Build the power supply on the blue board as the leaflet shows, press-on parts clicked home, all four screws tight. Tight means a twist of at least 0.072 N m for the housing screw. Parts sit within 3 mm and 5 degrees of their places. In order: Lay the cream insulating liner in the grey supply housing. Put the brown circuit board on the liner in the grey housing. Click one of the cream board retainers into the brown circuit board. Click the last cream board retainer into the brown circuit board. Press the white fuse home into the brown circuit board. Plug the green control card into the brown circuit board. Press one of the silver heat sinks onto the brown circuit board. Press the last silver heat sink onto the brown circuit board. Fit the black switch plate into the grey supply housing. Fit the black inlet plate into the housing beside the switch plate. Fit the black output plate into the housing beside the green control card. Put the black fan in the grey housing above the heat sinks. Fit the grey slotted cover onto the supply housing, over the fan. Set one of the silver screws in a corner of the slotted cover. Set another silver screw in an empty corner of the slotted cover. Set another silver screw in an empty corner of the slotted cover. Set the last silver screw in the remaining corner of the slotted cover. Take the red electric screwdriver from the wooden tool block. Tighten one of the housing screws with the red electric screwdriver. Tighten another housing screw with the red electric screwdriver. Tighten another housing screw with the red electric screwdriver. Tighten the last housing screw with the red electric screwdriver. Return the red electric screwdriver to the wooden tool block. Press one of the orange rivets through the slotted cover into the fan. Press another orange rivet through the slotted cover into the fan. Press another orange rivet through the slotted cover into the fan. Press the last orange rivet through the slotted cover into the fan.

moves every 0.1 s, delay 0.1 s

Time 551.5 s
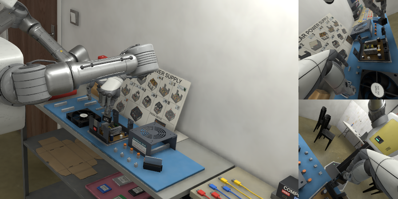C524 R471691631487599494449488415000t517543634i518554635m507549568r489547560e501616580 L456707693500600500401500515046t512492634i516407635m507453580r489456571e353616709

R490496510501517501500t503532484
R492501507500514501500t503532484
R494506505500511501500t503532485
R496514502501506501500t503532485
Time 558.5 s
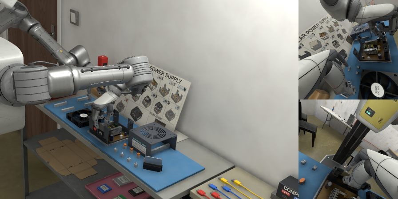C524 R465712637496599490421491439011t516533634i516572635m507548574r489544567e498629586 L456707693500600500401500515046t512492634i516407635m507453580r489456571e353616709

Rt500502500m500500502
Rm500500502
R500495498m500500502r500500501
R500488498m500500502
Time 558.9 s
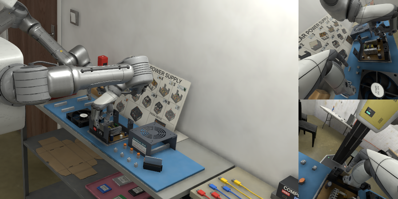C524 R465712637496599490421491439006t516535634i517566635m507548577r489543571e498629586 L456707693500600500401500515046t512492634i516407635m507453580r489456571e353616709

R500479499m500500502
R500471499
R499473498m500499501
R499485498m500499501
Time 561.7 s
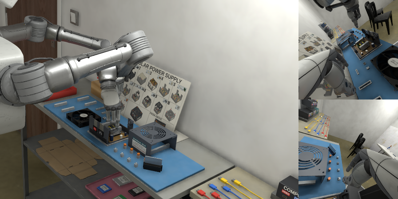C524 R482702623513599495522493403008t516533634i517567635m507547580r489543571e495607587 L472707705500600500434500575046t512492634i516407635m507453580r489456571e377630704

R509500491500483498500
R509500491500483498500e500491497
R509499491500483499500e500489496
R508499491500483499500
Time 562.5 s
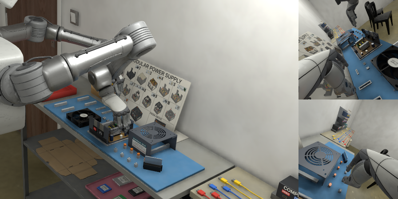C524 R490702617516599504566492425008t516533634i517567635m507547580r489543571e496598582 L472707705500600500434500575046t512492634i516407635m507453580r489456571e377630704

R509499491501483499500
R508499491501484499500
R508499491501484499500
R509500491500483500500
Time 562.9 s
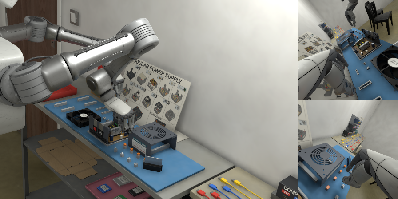C524 R493702614516598509582492444008t516533634i517567635m507547580r489543571e498594577 L472707705500600500434500575046t512492634i516407635m507453580r489456571e377630704

R509500491501483500500
R507499493501488500500
hold
R500499498500499499500
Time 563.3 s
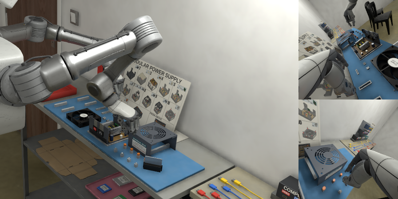C524 R497702611513598513593492464008t516533634i517567635m507547580r489543571e500591571 L472707705500600500434500575046t512492634i516407635m507453580r489456571e377630704

hold
hold
R504500496500493500500
R508500493501486500500
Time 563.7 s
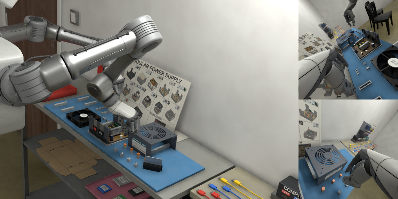C524 R497702610514598513593492465008t516533634i517567635m507547580r489543571e500591571 L472707705500600500434500575046t512492634i516407635m507453580r489456571e377630704

R509500490501483500500
R509499490501483500500e506492482
R509499491501483500500e506492481
R509499492501483500500
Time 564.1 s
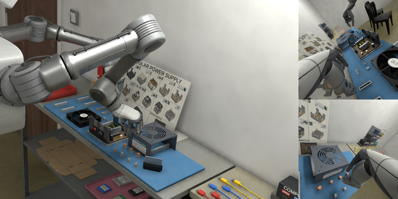C524 R500703608510598516599492486008t516533634i517567635m507547580r489543571e503588564 L472707705500600500434500575046t512492634i516407635m507453580r489456571e377630704

R509500492501483500500e512501471
R509500491502483500500e516506463
R510500490502484500500e517509457
R510499491502483500500e515509455
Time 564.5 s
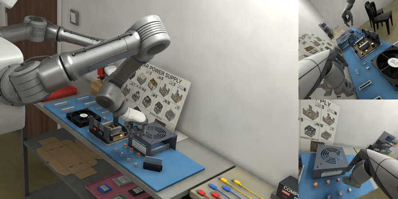C524 R504703605506598520599492511008t516533634i517567635m507547580r489543571e507587552 L472707705500600500434500575046t512492634i516407635m507453580r489456571e377630704

R509500491502483500500e513510454
R509500492502483500500e510509455
R509500492501483501500e507510456
R510499492501483501500e505509455
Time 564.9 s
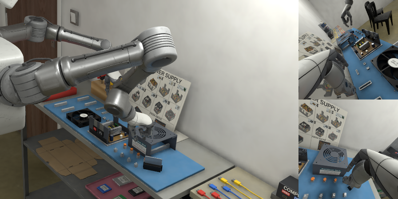C524 R508703601500597522594492534008t516533634i517568635m507547580r489543571e511590533 L472707705500600500434500575046t512492634i516407635m507453580r489456571e377630704

R510499492502483500500e503509458
R509500491502483500500e501508462
R509500492502483501500e499507467
R510499492502483501500e498505471
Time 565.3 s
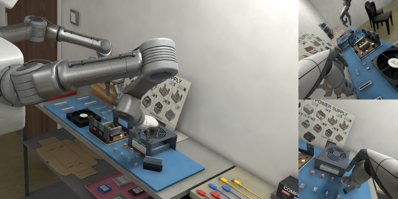C524 R512703598495597523582491556008t516533634i517568635m507547580r489543571e512593516 L472707705500600500434500575046t512492634i516407635m507453580r489456571e377630704

R510499492502483501500e497503478
R509499492501483501500e497500485
R509500493501483501500e498499492
R509499494502483501500e499495501
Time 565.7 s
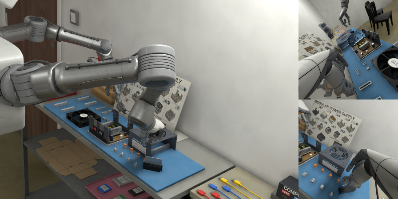C524 R515704595488597522566491575008t516533634i517568635m507547580r489543571e510594505 L472707705500600500434500575046t512492634i516407635m507453580r489456571e377630704

R510499493502482501500e499490511
R511500493502481500500
R510502493502482500500
R508504493501484501500
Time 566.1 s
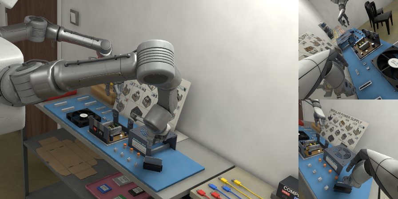C524 R520704592482596521544489589008t516533634i517568635m507547580r489543571e509591506 L472707705500600500434500575046t512492634i516407635m507453580r489456571e377630704

R506506495500488501500
R504509497500492500500
R501514498
R499517499500499500500
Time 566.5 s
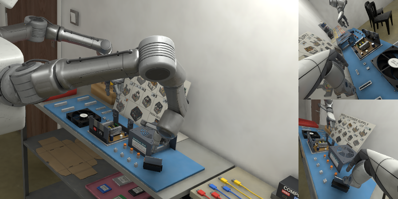C524 R522707589478596518526488596008t516533634i517568635m507547580r489543571e510591512 L472707705500600500434500575046t512492634i516407635m507453580r489456571e377630704

R498512499
R499504499
hold
hold
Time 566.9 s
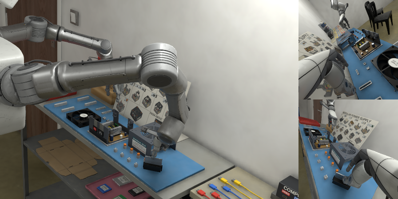C524 R523712589477596518525488596008t516533634i517568635m507547580r489543571e512596512 L472707705500600500434500575046t512492634i516407635m507453580r489456571e377630704

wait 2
R499499500
R498499501
R498498501
hold
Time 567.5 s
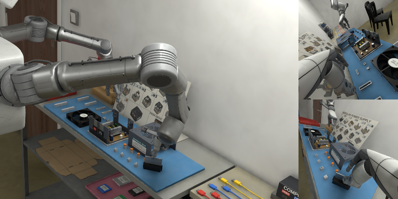C524 R523712589477596518526488596008t516533634i517568635m507547580r489543571e512596512 L472707705500600500434500575046t512492634i516407635m507453580r489456571e377630704

hold
hold
R499507500
R499515500
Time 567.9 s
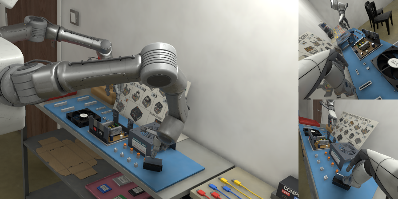C524 R523712589478596518526488596008t516533634i517568635m507547580r489543571e512595512 L472707705500600500434500575046t512492634i516407635m507453580r489456571e377630704

R499517500
R499513500
R499507500
hold
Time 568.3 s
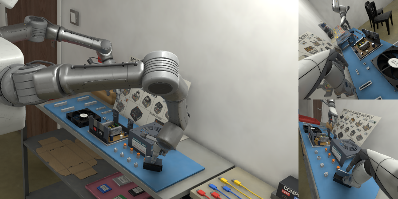C524 R523719590477596517526489596008t516533634i517568635m507547580r489543571e514601513 L472707705500600500434500575046t512492634i516407635m507453580r489456571e377630704

hold
hold
Rt501502500i500499500
Rt501506500i500496500
hold
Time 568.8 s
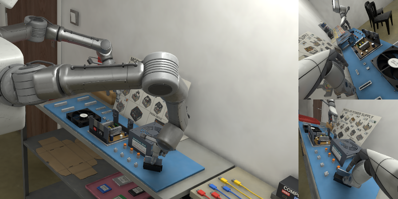C524 R523719590477596518526488596008t516534634i517567635m507547580r489543571e514602512 L472707705500600500434500575046t512492634i516407635m507453580r489456571e377630704

Rt501505500i500496500
Rt501504500i501496500
Rt501504500i501496500
Rt501504500i501495500
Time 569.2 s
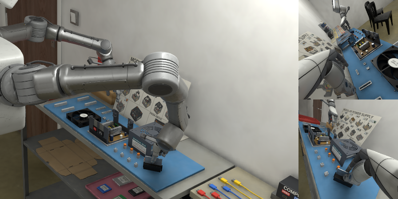C524 R523719590477596518526488596000t517540634i517563635m507547580r489543571e514602512 L472707705500600500434500575046t512492634i516407635m507453580r489456571e377630704

Rt501504500i500496500
Rt501504500i500495500
Rt501506498i501494498
Rt501517493i503483492m500500497r500500497
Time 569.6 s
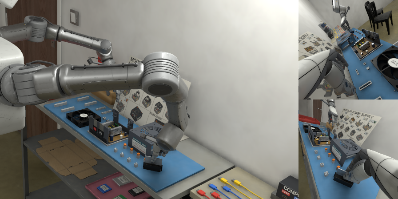C524 R523719590477596518526488596000t517543635i517559636m507547580r489543571e514602512 L472707705500600500434500575046t512492634i516407635m507453580r489456571e377630704

Rt503528486i505473485
Rt503530485i506472484m500500496r500500497
R499495499t503529486i506471485m500500497r500500497
R498490499t503528486m500500497r500500497
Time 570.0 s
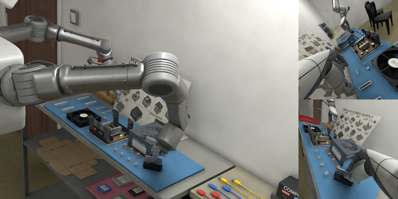C524 R523719590477596518526488596000t518546634i518558635m507547577r489543568e514602512 L472707705500600500434500575046t512492634i516407635m507453580r489456571e377630704

R498483500t503528486m500500497r500500497
R499478500t503528486m500500497r500501497
R499470501t503528486m500500497r500501497
R498465500t503528486m500500497r500501497
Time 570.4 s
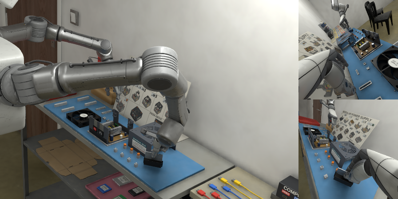C524 R523713589478596518526488596000t518546634i518558635m507547573r489544565e512597512 L472707705500600500434500575046t512492634i516407635m507453580r489456571e377630704

R498461501t503528486m500500497r500501497
R497461503t503528486m500500497
R494465509500502500500t503528486m500501498r500501499e489473506
R490471517499504499500t503528486m500501498r500501499e491479508
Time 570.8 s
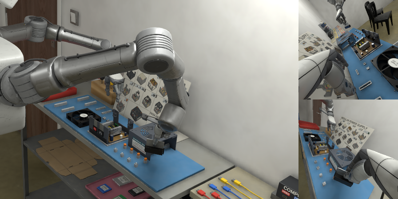C524 R522698590478596518526488596000t518546634i518558635m507547569r489545561e507584512 L472707705500600500434500575046t512492634i516407635m507453580r489456571e377630704

R485479526499506499500t503528486e494484518
R481486534499508499500t502528486e497489527
R477493541499510499500t502528486
R474497547500511499500t502528486
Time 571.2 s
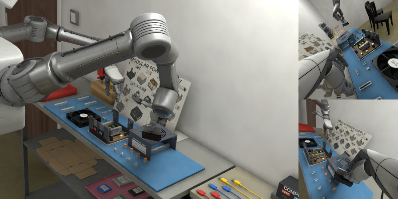C524 R518689600480596519534488593000t518546634i518558635m507548568r489546560e504576517 L472707705500600500434500575046t512492634i516407635m507453580r489456571e377630704

R472499549500512499500t502528486e507513532
R471499549500513499500t502528486
R472499549500513499500t502528486i506471484
R472499549500512499500t502528486
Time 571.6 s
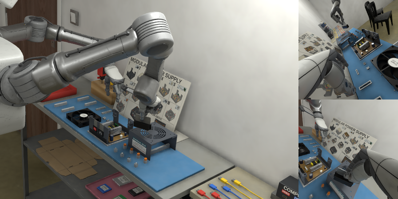C524 R508689621485597521549489586000t518546634i518558635m507548568r489546560e507579530 L472707705500600500434500575046t512492634i516407635m507453580r489456571e377630704

R472499550501512499500t502528486
R472499551501513499500t502528486e492513556
R472499550500513499500t502528486e485510560
R472499549500512498500t502528486e480509560
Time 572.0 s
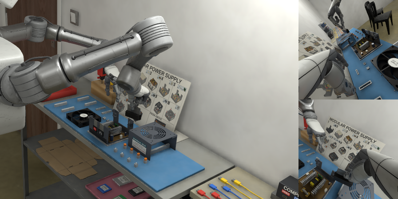C524 R498689642490597522564489576000t518545634i518557635m507548568r489546560e506585550 L472707705500600500434500575046t512492634i516407635m507453580r489456571e377630704

R475501544500511498500t502528486e480511553
R479505536501509499500t502528487e481513545
R488515521501506499500t502528487
R495521508t502528486
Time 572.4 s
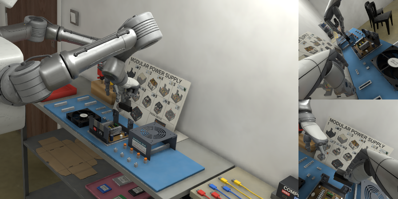C524 R489690661495597523575489565000t518545634i518557635m507548568r489546560e499588571 L472707705500600500434500575046t512492634i516407635m507453580r489456571e377630704

R499516500t502528486
Rt502528486
Rt502528486
R500499498t502528486
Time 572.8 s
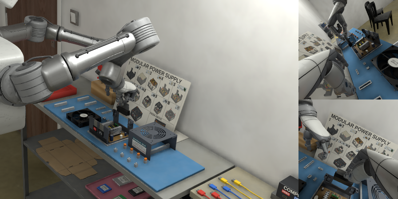C524 R488696664496597523576488564000t518545634i518557635m507548568r489546560e498593576 L472707705500600500434500575046t512492634i516407635m507453580r489456571e377630704

Rt502528487
Rt502528487
Rt502528486
Rt502528486
R500499497t502528486
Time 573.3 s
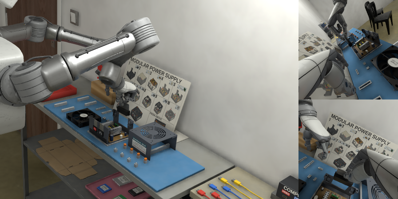C524 R488696664496597523576488564000t518545634i518557635m507548568r489546560e498593576 L472707705500600500434500575046t512492634i516407635m507453580r489456571e377630704

Rt502528486
Rt502528486
Rt502528487
Rt502528487
Rt501528486
R500499498499500501500t502528486
R500500499498500502500t501528486
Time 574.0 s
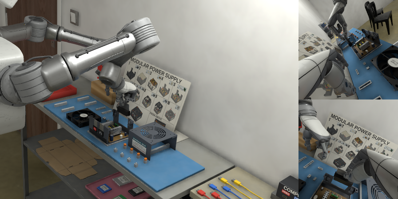C524 R488696664496597523576488564000t518545634i518557635m507548568r489546560e499593576 L472707705500600500434500575046t512492634i516407635m507453580r489456571e377630704

R500500499498500502500t501528486
Rt501528486
R499499499499500500500t501528487
Rt501528487
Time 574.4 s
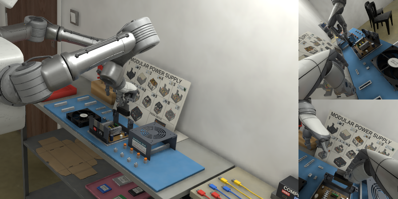C524 R488697664494598521577491564000t518545634i518557635m507548568r489546560e498593576 L472707705500600500434500575046t512492634i516407635m507453580r489456571e377630704

Rt501528486
R500498498t501528486
R500500498t501528486
R500502498501501500500t501528486
R499504499t501528486
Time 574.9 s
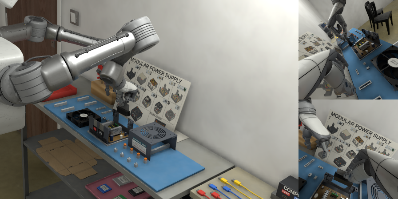C524 R488696664494598520576491564000t518545634i518557635m507548568r489546560e498593576 L472707705500600500434500575046t512492634i516407635m507453580r489456571e377630704

R499503499t501528487
R499502499t501528487
R499501499t501528486
R498501500t501528486
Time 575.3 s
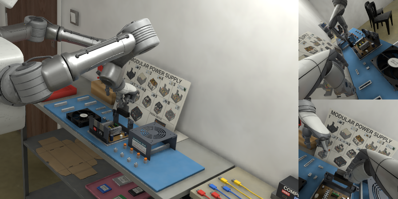C524 R488698664494598521577491563000t518545634i518557635m507548568r489546560e498594577 L472707705500600500434500575046t512492634i516407635m507453580r489456571e377630704

R499501499t501528486
R500502498t501528486
R501503498501500500500t501528487i506471484
R500502498501500501500t501528487
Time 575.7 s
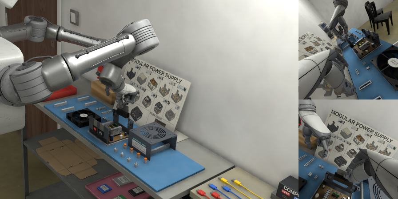C524 R487699664494598521577491563000t518545634i518557635m507548568r489546560e498595577 L472707705500600500434500575046t512492634i516407635m507453580r489456571e377630704

R500501498501500501500t501528487
Rt501528486
Rt501528486
Rt501528486
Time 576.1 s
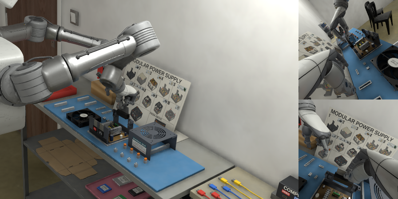C524 R488700664493597522577491563000t518545634i518557635m507548568r489546560e499596577 L472707705500600500434500575046t512492634i516407635m507453580r489456571e377630704

R500501498501500500500t501528486
R500506497502500502500t501528487
R501511497502500503500t501528487
R501515497502500502500t501528487
R500516498t501528486
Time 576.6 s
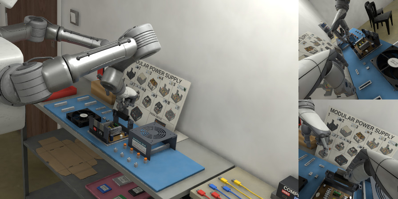C524 R488703663491597524577491563000t518545634i518557635m507548568r489546560e501599576 L472707705500600500434500575046t512492634i516407635m507453580r489456571e377630704

R499516499t501528486
R499514499t501528486
R499511498t500528487
R499507498t500528487
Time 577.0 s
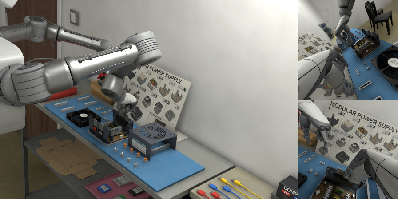C524 R488710664491596525577491563000t518545634i518557635m507548568r489546560e502605577 L472707705500600500434500575046t512492634i516407635m507453580r489456571e377630704

Rt500528487
R500500499t500528487
Rt500528486
Rt500528486
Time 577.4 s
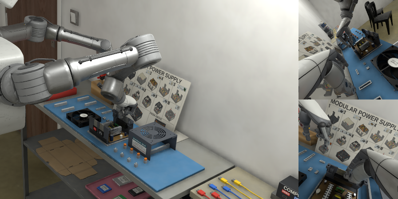C524 R488712663491596525577491563000t518545634i518557635m507548568r489546560e502607577 L472707705500600500434500575046t512492634i516407635m507453580r489456571e377630704

Rt500515494i503485493
Rt500499500i500499500
Ri500501500
Rt500499500
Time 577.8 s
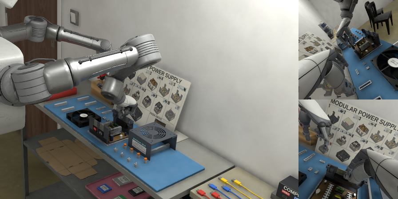C524 R488712663491596525577491563000t517544634i518558635m507548568r489546560e502607577 L472707705500600500434500575046t512492634i516407635m507453580r489456571e377630704

Ri500500499
Rt500499500i500501500
Rt499495500i499505500m500500501r500500501
Rt499493500i499507500m500500502r500498505
Rm500499508r500499506
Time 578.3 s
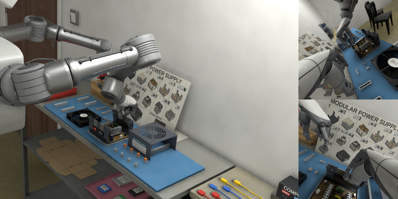C524 R488712663491596525577491563000t517540634i518562635m507548568r489546561e502607577 L472707705500600500434500575046t512492634i516407635m507453580r489456571e377630704

Ri499502500m500499505r500499506
R499495498m499499508r500499506
R499488498m499500506r500499505e497490501
R500479499
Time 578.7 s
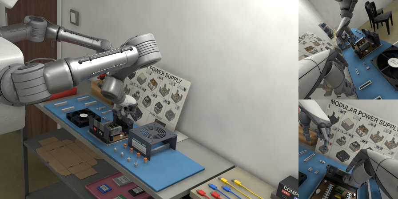C524 R488711663491596525577491563005t516536634i517566635m507547576r489544569e502606577 L472707705500600500434500575046t512492634i516407635m507453580r489456571e377630704

R500470499
R500473498m500500501
R499485498
hold
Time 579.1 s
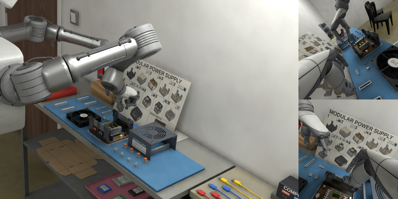C524 R488701663491596525577491563005t516535634i517565635m506547580r489544571e501598575 L472707705500600500434500575046t512492634i516407635m507453580r489456571e377630704

hold
hold
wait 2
Lt499505500i500492498m500499505r500500501
Lt497520498i503475493m498486525r499499513
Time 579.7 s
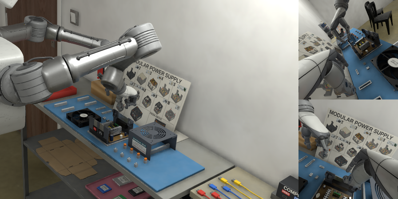C524 R488700663491596525577491563005t516535634i517565635m507547580r489544571e501597575 L472707705500600500434500575046t512492634i516407635m507453580r489456571e377630704

Lt495536490i506460483m498449540r497475542
Lt495538484i508463481m499416528r496426545
Lt497528483m502425508r498410524
Li503489491r501432499
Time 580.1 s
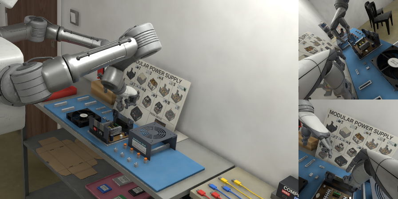C524 R488700663491596525577491563005t516535634i517565635m507547580r489544571e501597575 L472707705500600500434500575104t507525626i522369621m504406622r486432614e377630704

Li501495496m501482492r504472491
Lt500503497r503486492
R501499497500499500500 L497499496t500498501i500501502m500499501r501498500
R510500487498494498500 L482502486t501494504i500506505m500506506r500504505e485495505
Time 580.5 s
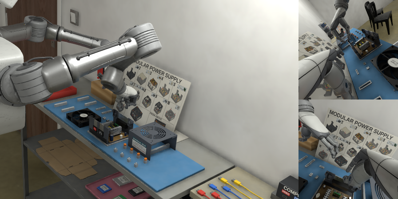C524 R488700663491596525577491563005t516535634i517565635m507547580r489544571e501597575 L472707705500600500434500575104t506539615i525358612m506359613r489363613e377630704

R520500476495488496500e503497492 L465504474t501492508i500509508m500510509r500510509e467490509
R525499470494485495500 L455504468t501489509i500511509m500511510e460488510
R526498468494485496500 L454505466t500497504m500505504r500505504e461490508
R526499468494485496500 L455506467t500496503i500505504m500504504r500503503e464492505
